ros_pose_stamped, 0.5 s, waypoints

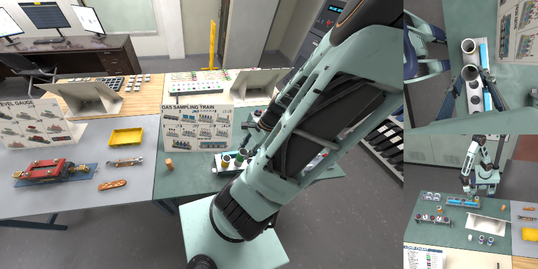R 261 -180 184, -1 23 -97, 100 0 -1, 43. Base. Head -16 52. Camera -8 114 754, 59 -17 -79, -28 -96 0
pose: {position: {x: 0.2606, y: -0.1801, z: 0.1843}, orientation: {x: -0.704, y: -0.701, z: -0.079, w: 0.083}}
gripper: {position: 0.0427}
base: {forward: 0.0000, left: 0.0000, turn_left: 0.000}
head: {pan: -0.280, tilt: 0.906}

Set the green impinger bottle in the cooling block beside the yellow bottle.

pose: {position: {x: 0.2604, y: -0.1798, z: 0.1796}, orientation: {x: -0.704, y: -0.700, z: -0.079, w: 0.083}}
gripper: {position: 0.0281}
head: {pan: -0.280, tilt: 0.905}
